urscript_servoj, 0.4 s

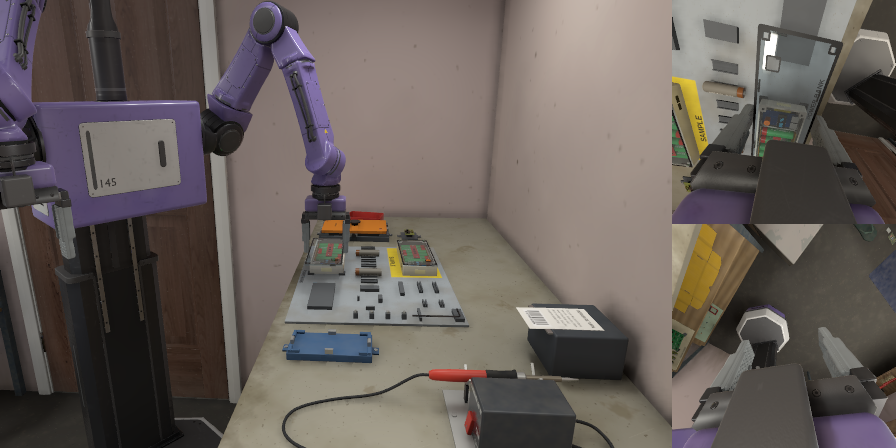R joints 169 -16 -13 121 40 -63 -8, 415 -280 229, 0 0 -100, 0 -100 0, 94. L joints 157 15 -15 133 -13 -25 -45, 357 342 80, 0 0 -100, -75 -66 0, 83. Torso joints 750. Base. Camera 1125 -410 439, -67 69 -27, 72 70 -1
servoj([2.9509, -0.2841, -0.2330, 2.1200, 0.6942, -1.0939, -0.1353]) # right
rq_move(0) # right
servoj([2.7327, 0.2588, -0.2647, 2.3174, -0.2216, -0.4347, -0.7800]) # left
rq_move(29) # left
set_torso([0.750])
set_base([0.000, 0.000, 0.0000])

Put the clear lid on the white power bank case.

servoj([2.9486, -0.2837, -0.2340, 2.1185, 0.6936, -1.0927, -0.1359]) # right
servoj([2.8496, 0.3848, -0.5771, 2.3873, -0.3716, -0.3849, -0.9763]) # left
rq_move(37) # left
